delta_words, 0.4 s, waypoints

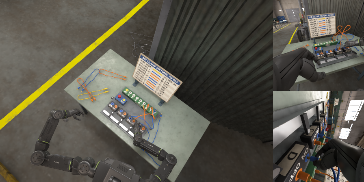R 181 1574 383, 57 64 52, -66 -2 75, 2, tips 11 29 104, 14 49 105, 5 38 52, -9 36 46, -18 35 42. L -300 1370 383, 48 82 -32, -55 0 -83, 14, tips 12 -21 104, 13 -58 105, 5 -36 62, -9 -34 55, -18 -33 50. Base. Camera 1652, 9 90 42, 100 -10 0

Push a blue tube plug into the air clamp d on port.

R down 2 tipaway 0 close 2t506525489i504477489m500500500r500500500l500500500 L right 0t500500500i500500500m500501499r500500499l500500500 B500500500
